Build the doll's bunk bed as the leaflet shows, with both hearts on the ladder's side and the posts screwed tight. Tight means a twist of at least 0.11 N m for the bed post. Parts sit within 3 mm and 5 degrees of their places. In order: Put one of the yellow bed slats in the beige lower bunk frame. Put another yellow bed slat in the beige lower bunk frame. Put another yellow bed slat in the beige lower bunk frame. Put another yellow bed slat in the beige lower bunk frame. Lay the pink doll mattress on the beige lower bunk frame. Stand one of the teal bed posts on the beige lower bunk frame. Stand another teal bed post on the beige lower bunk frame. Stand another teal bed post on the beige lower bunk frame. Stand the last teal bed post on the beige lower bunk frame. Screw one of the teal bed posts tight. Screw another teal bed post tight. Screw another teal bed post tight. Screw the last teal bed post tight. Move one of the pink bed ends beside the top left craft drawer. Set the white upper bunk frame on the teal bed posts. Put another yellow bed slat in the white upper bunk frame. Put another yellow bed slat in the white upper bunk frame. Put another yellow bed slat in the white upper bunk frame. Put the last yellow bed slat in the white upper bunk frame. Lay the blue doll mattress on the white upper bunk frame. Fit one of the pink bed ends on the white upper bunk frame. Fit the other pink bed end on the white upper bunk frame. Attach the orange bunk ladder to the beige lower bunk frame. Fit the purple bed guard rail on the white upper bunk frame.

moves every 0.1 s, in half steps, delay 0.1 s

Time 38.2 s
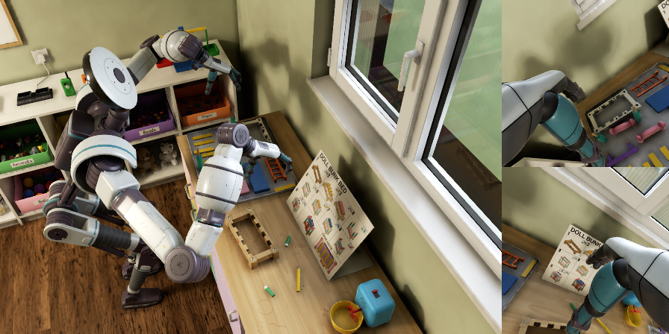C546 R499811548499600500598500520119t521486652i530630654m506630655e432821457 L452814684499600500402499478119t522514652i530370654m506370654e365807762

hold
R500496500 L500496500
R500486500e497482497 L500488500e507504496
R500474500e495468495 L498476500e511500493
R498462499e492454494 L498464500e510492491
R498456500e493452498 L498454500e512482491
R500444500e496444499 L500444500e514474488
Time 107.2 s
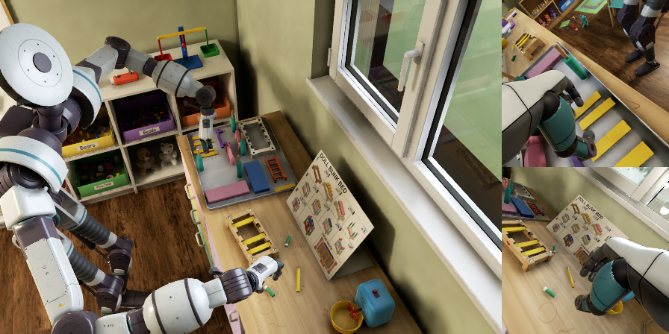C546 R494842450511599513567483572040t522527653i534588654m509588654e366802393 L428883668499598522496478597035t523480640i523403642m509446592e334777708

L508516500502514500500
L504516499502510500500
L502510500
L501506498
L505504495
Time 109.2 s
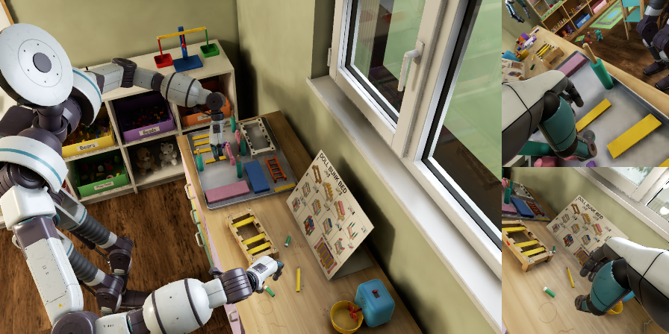C546 R494842450511599513567483572040t522527653i534588654m509588654e366802393 L440883652500600502488498599035t523480640i523403642m509446592e339798700

L494508485472476494500
L497506488480484495500
L499504494489492497500
hold
hold
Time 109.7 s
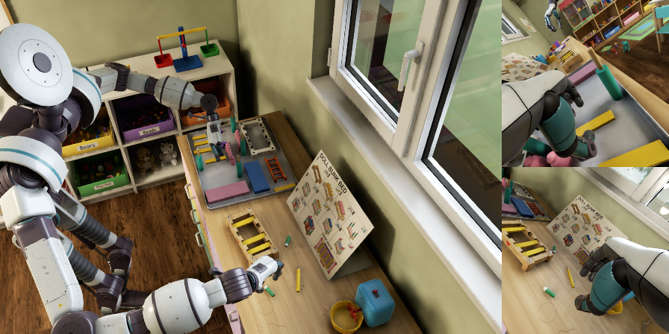C546 R494842450511599513567483572040t522527653i534588654m509588654e366802393 L440884648505599484473517595035t523480640i523403642m509446592e330802699

Lt501498497i501501497
L500502500t501495493i502505493
Lt501492494i502508494
Lt500490496i501510496
Lt500491499i501509499
L500502500i501505500
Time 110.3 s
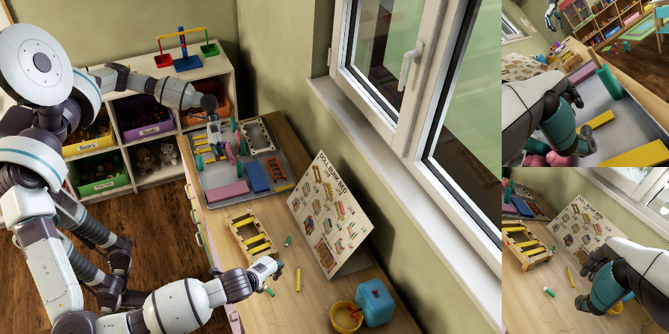C546 R494842450511599513567483572040t522527653i534588654m509588654e366802393 L440885648505599484473517595021t524471633i525413635m509446592e330802699

Lt500500501i500501500
L500504500t500504499i500504499m500500499e503494503
L499512502t500503500i500501500m500500501e502500500
L497524505t500498499i500501500
L495532503500498502500t500499500i500501500m500500501
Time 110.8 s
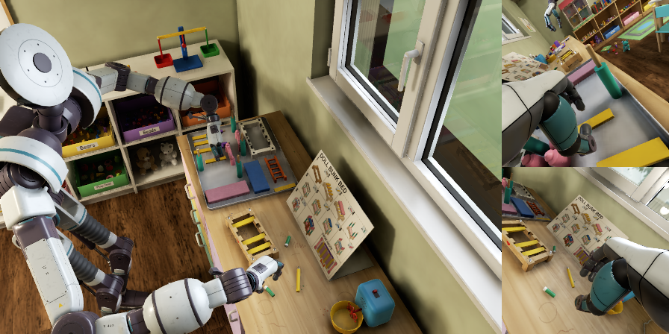C546 R494842450511599513567483572040t522527653i534588654m509588654e366802393 L439886648505599484473517595017t524470633i526418635m509446593e330802699

L497530503t501497499i501503499m500500498
L498520500t500498500i500499500m500499500
L500512502t500499500i500501500
Lt500499501i499498501m500500501
Lt500499500
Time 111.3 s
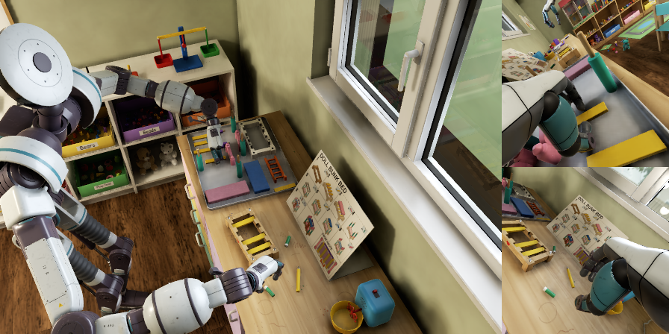C546 R494842450511599513567483572040t522527653i534588654m509588654e366802393 L439892649504599484472516595013t524466632i526419635m509445593e330805697

Lt500500501
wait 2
Lt500497501i501504500
Lt500496501i501505500
Li501505500
Li500505500
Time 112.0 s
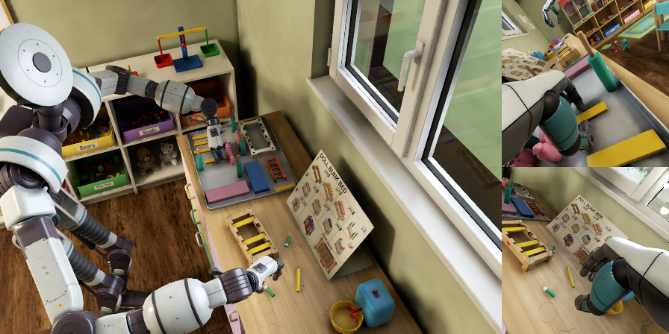C546 R494842450511599513567483572040t522527653i534588654m509588654e366802393 L439892649504599485472516595009t525463633i526421636m509446593e330805697

L500502498t499499500i500505500
Lt499499500i500505500
Lt500501499i501502498m500500499
Lt501498498i501503497m500500497
Lt501496498i501505497m500501496
Lm500500496
